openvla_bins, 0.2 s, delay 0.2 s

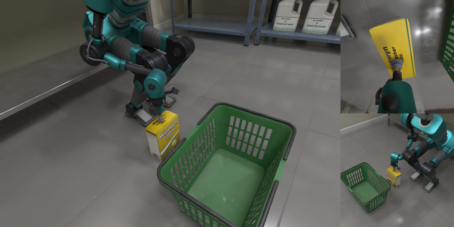R -41 28 810, 9 78 62, 78 33 -52, 0. Camera 705, -9 -78 -62

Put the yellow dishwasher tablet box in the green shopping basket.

128 130 130 128 128 128 0
